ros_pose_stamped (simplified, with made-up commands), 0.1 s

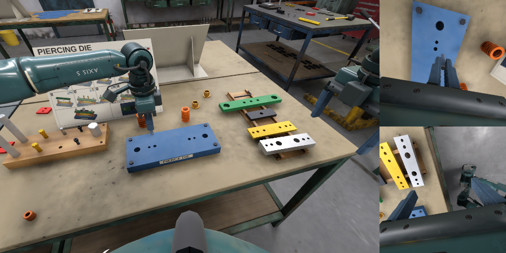R 388 -330 215, -1 -1 -100, -97 -26 1, 110. L 514 126 111, -1 1 -100, 97 26 0, 8. Base. Head 0 43. Camera 112 0 479, 73 0 -68, 0 -100 0
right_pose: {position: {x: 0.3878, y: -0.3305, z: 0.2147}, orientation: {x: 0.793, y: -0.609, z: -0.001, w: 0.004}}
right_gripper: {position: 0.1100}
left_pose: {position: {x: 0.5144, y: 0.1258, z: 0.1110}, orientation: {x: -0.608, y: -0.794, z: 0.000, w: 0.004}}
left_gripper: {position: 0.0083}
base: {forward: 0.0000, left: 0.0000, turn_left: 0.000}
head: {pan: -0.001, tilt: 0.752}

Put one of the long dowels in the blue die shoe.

right_pose: {position: {x: 0.3878, y: -0.3306, z: 0.2144}, orientation: {x: 0.793, y: -0.609, z: -0.001, w: 0.003}}
left_pose: {position: {x: 0.5203, y: 0.0580, z: 0.1040}, orientation: {x: -0.608, y: -0.794, z: 0.000, w: 0.002}}
left_gripper: {position: 0.0005}
base: {forward: -0.0001, left: -0.0001, turn_left: 0.000}
